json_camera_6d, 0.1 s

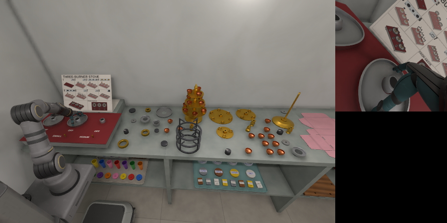R -695 71 1148, 4 81 58, 8 -58 81, 81, tips 14 -14 102, 18 98 100, 3 103 99. Base. Camera 1678, -4 -79 -61
{"arm": {"position": [-0.695, 0.071, 1.148], "rotation": [-0.996, -0.016, 0.092, 0.084, -0.584, 0.807], "gripper": 0.081, "thumb": [0.014, -0.014, 0.102], "index": [0.018, 0.098, 0.100], "middle": [0.003, 0.103, 0.099]}, "base": [0.000, 0.000, 0.000]}

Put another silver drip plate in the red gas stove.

{"arm": {"position": [-0.694, 0.074, 1.150], "rotation": [-0.996, -0.015, 0.093, 0.084, -0.578, 0.812], "gripper": 0.081, "thumb": [0.013, -0.001, 0.106], "index": [0.017, 0.085, 0.105], "middle": [0.003, 0.098, 0.099]}, "base": [0.000, 0.000, 0.000]}
